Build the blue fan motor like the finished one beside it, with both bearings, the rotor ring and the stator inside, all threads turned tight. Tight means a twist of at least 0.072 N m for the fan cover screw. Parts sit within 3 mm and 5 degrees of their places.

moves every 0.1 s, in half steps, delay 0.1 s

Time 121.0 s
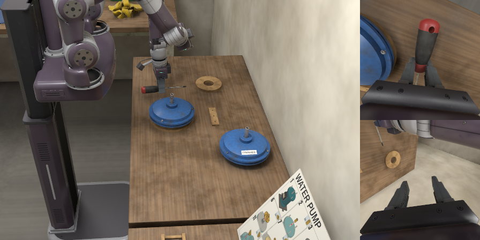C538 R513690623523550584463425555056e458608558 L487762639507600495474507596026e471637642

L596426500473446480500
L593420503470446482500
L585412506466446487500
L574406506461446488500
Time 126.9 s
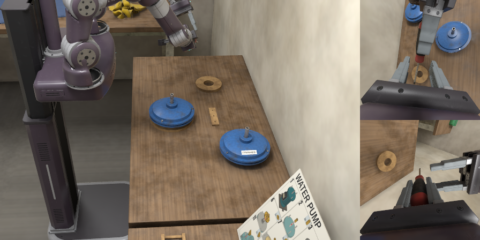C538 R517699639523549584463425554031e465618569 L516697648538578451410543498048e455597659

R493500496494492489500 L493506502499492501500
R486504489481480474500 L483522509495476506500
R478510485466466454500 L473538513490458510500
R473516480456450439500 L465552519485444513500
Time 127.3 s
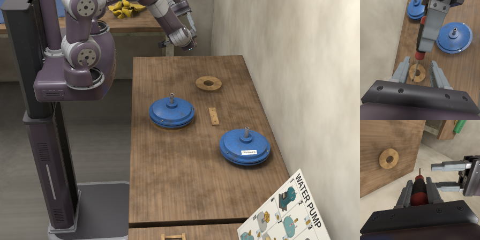C538 R516700638522554581448436556031e464617568 L514700649542578453410540487048e455597660

R470518477450438433500 L458562524481436512500
R470518474447430434500 L457566525478434512500
R470518474447424436500 L457566525476432511500
R468518475449422441500 L458564527473432508500
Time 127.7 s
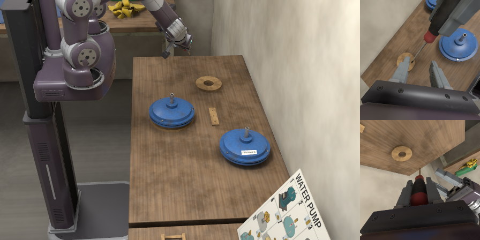C538 R510705633518571568407490535031e459614568 L505714654554576463423527442048e457602665

R470518474450416445500 L457566528472434506500
R468518473451412450500 L458562527470436505500
R468516473453408456500 L464554524473444502500
R467516471456406462500e502480521 L472542518480458501500e499556530
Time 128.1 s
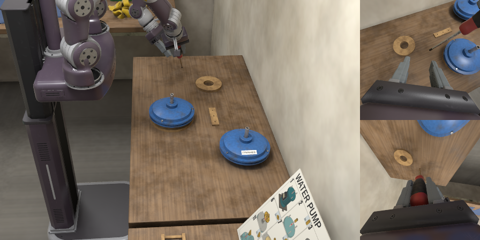C538 R504709628513586549410531469031e457610570 L497727660565572476459508409048e460615674

R467516471457404467500 L480524509487474499500e488536510
R467516471457400473500 L490508502494488500500
R467516471461398480500
R469516471464398485500 L500498497500500500500
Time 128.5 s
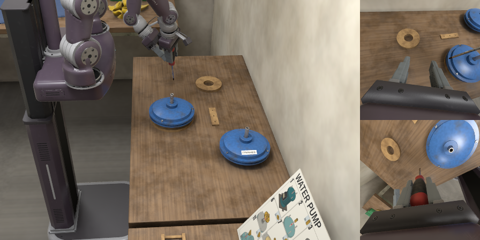C538 R498712623508595530455530416031e457607574 L493732662569570482474500403048e459623678

R472514474464398491500
R477508478467398497500 L499498499
R481510479475418501500
R481518482484450502500
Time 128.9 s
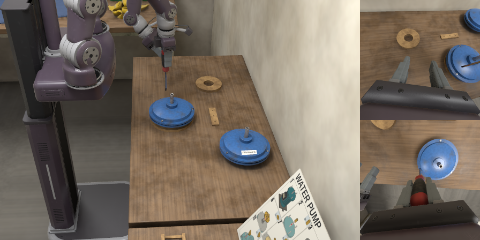C538 R493715618501600505536504407031e457609579 L494732662569570481474500403048e459623678

R483518486493476502500
hold
R496500496
hold
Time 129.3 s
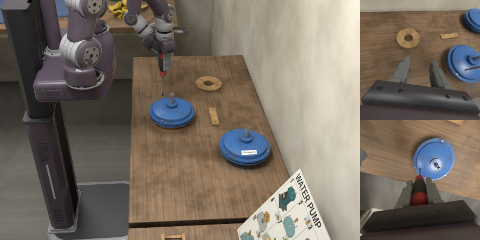C538 R490718616500600499551500414031e458610581 L494732662569570481474500403048e459623678

hold
hold
hold
L500498497
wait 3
R493510507
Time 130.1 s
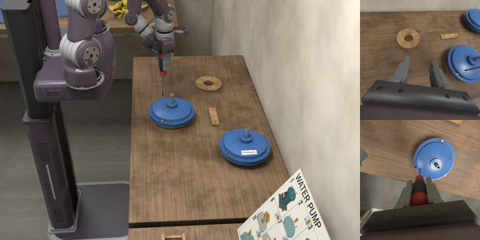C538 R490718616500600500551500414031e458610581 L494732662569570481474500403048e460623678

R486520517
R486524520
R488522516
R492520509
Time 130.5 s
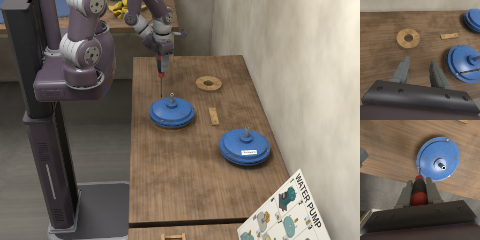C538 R488723619500600499551500414031e458613584 L494732662569570481474500403048e460623678

R496516502
hold
R497504497
hold
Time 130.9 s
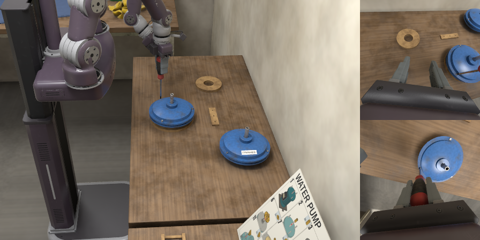C538 R488725620500600499551500414031e459615586 L494732662569570481474500403048e460623678

hold
R498504496500548500500
R497504494501596499500
R497504494501616499500
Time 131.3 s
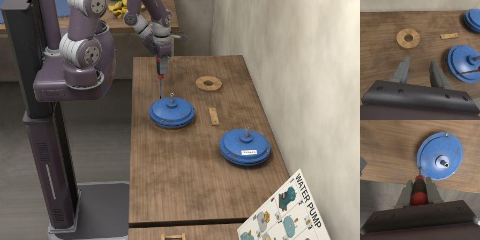C538 R488725620500600499529499404031e459615586 L494732662569570481474500403048e460623678

R497504494500618500500
R497504494500620500500
R494504495500620500500
R494504495501618499500
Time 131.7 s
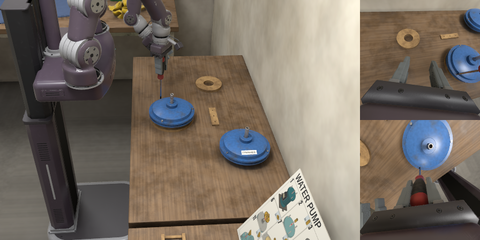C538 R487725619500600499446499416031e459614586 L494732662569570481474500403048e460623678

R494504497501618499500
R494504497500618500500
R496504499500618500500
R494502500500618500500
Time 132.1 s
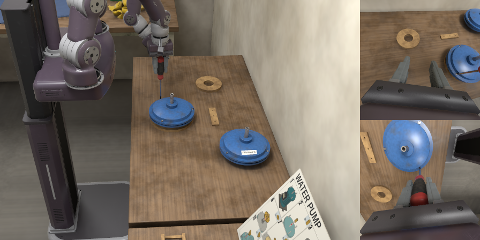C538 R486725619500600500401500486031e458614585 L494732662569570481474500403048e460623678

R494502500500618500500
R494502500501618499500
R497502500503618500500
R497502500503620500500
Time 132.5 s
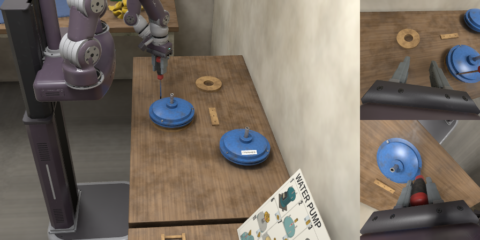C538 R486725619500600499418501558031e458614586 L494732662569570481474500403048e460623678

R499502501501620501500
R497502503500618500500
R499502501501618499500
R499502501501620499500
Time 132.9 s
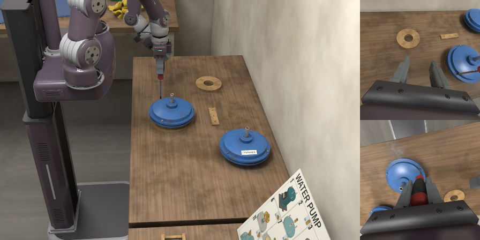C538 R486725620500600499503501600031e458614586 L494732662569570481474500403048e460623678

R501502501503620500500
R503502500503620500500
R503502500503618500500
R503502500501618499500
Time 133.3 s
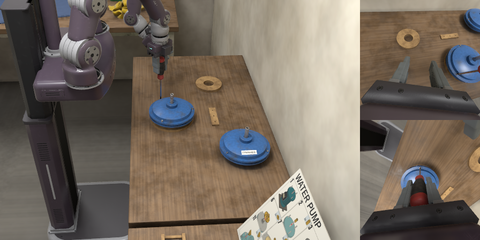C538 R486725621500600499578500562031e458614587 L494732662569570481474500403048e460623678

R503502500501620499500e500506497
R503502497501618499500
R501502496501610499500
R501502496501570499500
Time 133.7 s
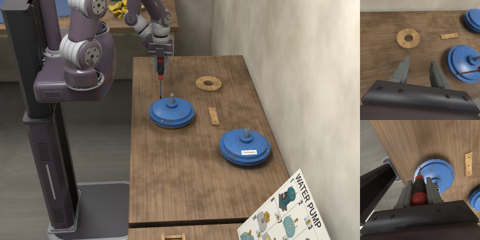C538 R487725621500600499598500481031e458615586 L494732662569570482474500403048e459623678

R500502497500528500500
hold
hold
R497498497501492499500
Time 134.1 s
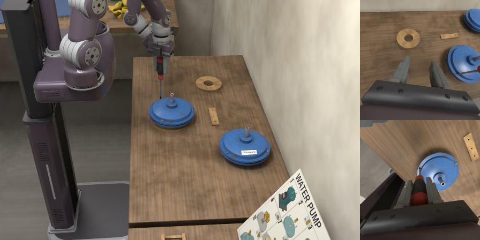C538 R487725621500600499592500461031e459615587 L494732662569570481474500403048e459623678

R497494497501482499500
R499492499501456501500
R497494500501430501500
R496498499500406500500
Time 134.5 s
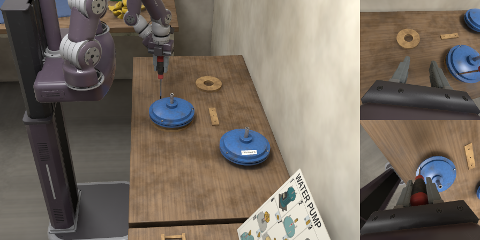C538 R487725621500600500599500483031e458615586 L494732662569570481474500403048e459623678

R493500499500390500500
R494500497501382501500
R493498496501380501500
R496498496501380501500
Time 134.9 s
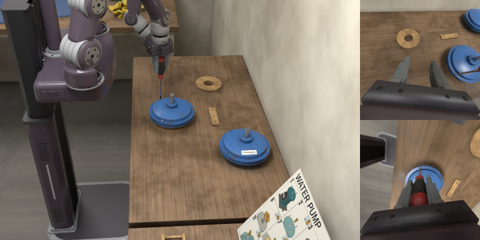C538 R486725621500600500580500560031e458614586 L494732662569570481474500403048e459623678

R496498496500380500500
R497498494500380500500
R496498493500378500500
R497498494501380501500
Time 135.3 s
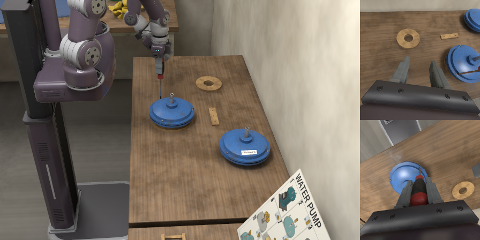C538 R486725620500600500504500600031e458614586 L494732662569570481474500403048e459623678

R497498494501380501500
R500498494501378501500
R500498494500378500500
R500498494500378500500
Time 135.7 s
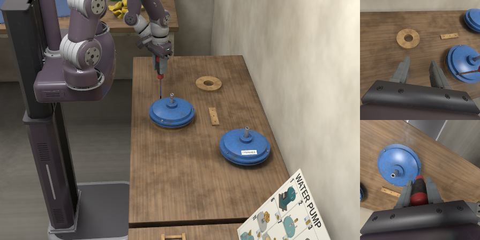C538 R486725619500600500425499566031e458614585 L494732662569570481474500403048e459623678

R500498494500380500500
R501498496500380500500
R503498497501380501500
R503498497501378501500
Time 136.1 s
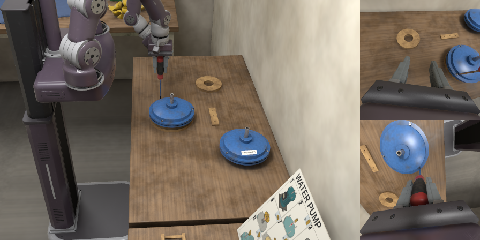C538 R487725619500600500401500484031e458614585 L494732662569570481474500403048e459623678

R503498500503378500500
R503498500501380499500
R501498501501388499500
R500502500500430500500
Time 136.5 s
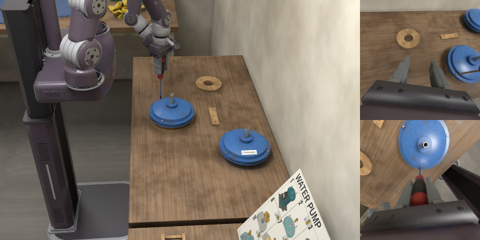C538 R488725619500600500450500414031e459614586 L494732662569570481474500403048e459623678

R499504499500482500500
R496504496501544499500
R496502496501592499500
R496502496500614500500
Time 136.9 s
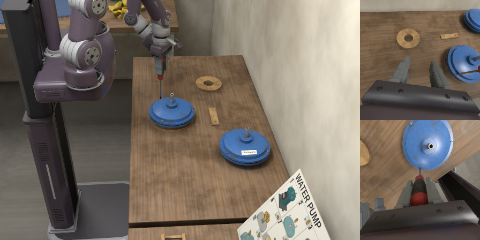C538 R487725619500600500448500414031e459614586 L494732662569570481474500403048e459623678

R494502497500620500500
R494502497500622500500
R493502499500622500500
R493502499501620499500
